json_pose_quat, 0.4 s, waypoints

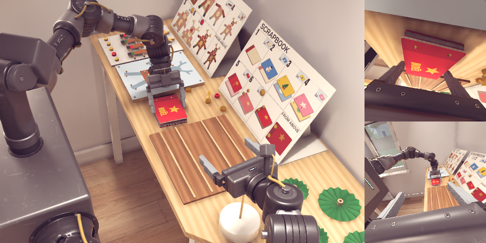R 461 -103 320, -3 98 -19, 100 4 3, 110. L 534 404 31, -8 -58 -81, 99 -13 0, 99. Camera 60 -712 1078, 31 66 -68, 91 -42 1
{"right": {"position": [0.461, -0.103, 0.320], "rotation": [0.451, -0.528, -0.561, -0.450], "gripper": 0.110}, "left": {"position": [0.534, 0.404, 0.031], "rotation": [0.203, 0.715, 0.627, -0.233], "gripper": 0.099}}

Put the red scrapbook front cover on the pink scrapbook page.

{"right": {"rotation": [0.451, -0.528, -0.562, -0.450]}, "left": {"position": [0.534, 0.405, 0.025], "rotation": [0.203, 0.715, 0.628, -0.232], "gripper": 0.097}}
